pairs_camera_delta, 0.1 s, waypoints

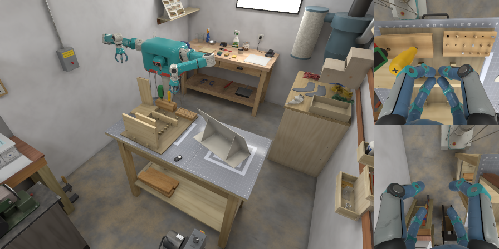R -616 -605 2005, -1 77 64, 24 62 -74, 56, tips 0 -34 123, 35 0 123, 0 35 123, -34 0 123. L -108 -276 1828, -1 78 62, 97 -13 18, 10, tips 0 14 121, 12 0 120, 0 -10 120, -11 0 120. Base. Camera 2123, 0 -77 -63

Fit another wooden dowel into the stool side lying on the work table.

R: position x=-1 y=+0 z=+0 thumb thumb_x=+0 thumb_y=+2 thumb_z=+0 index index_x=-1 index_y=+0 index_z=+0 middle middle_x=+0 middle_y=+0 middle_z=+0 ring ring_x=+1 ring_y=+0 ring_z=+0 | L: position x=+12 y=+31 z=+18 rotation rx=-3.0 ry=-0.2 rz=+0.9 grip=+1 thumb thumb_x=+0 thumb_y=+1 thumb_z=+0 index index_x=+3 index_y=+0 index_z=+1 middle middle_x=+0 middle_y=-2 middle_z=+1 ring ring_x=-2 ring_y=+0 ring_z=+1 | base forward=+0 left=+0 turn_left=+0.0
